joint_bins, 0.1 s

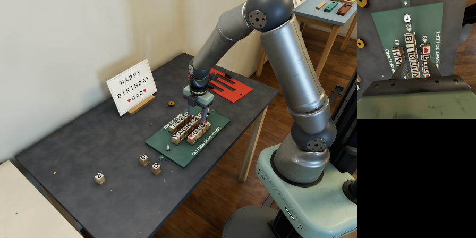R joints 32 26 -33 125 25 35 68, 241 -355 73, 0 0 -100, -48 88 0, 54. Torso joints 486. Base. Camera 594 367 786, -26 -69 -68, -93 36 0

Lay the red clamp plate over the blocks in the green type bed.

141 134 128 118 130 133 118 125 128 128 128 128
